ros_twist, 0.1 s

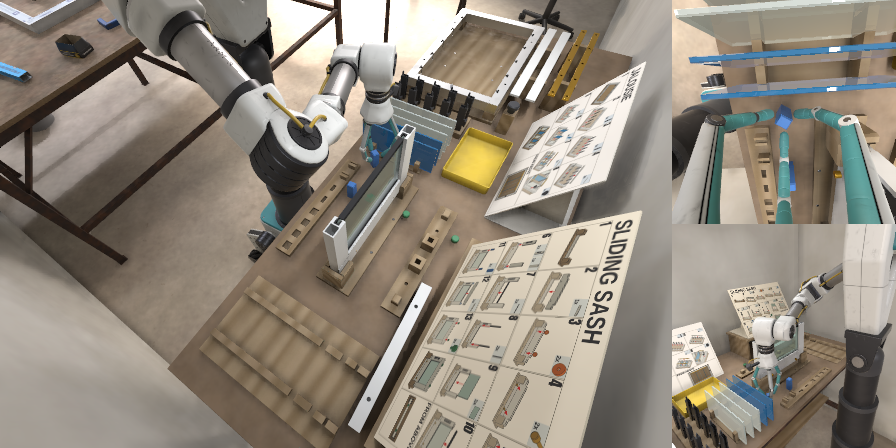R 325 79 857, 0 0 -100, 80 -60 0, 36, tips 0 -24 200, 21 12 200, -21 12 199. Base. Camera 610 -532 1590, -31 40 -86, 86 51 -7

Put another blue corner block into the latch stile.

twist: {linear: {x: 0.004, y: 0.002, z: 0.000}, angular: {x: 0.00, y: 0.00, z: 0.00}}
gripper: {position: 0.025}
thumb: {thumb_x: 0.000, thumb_y: 0.000, thumb_z: 0.000}
index: {index_x: 0.000, index_y: 0.000, index_z: 0.000}
middle: {middle_x: 0.000, middle_y: 0.000, middle_z: 0.000}
cmd_vel: {linear: {x: 0.000, y: 0.000}, angular: {z: 0.00}}
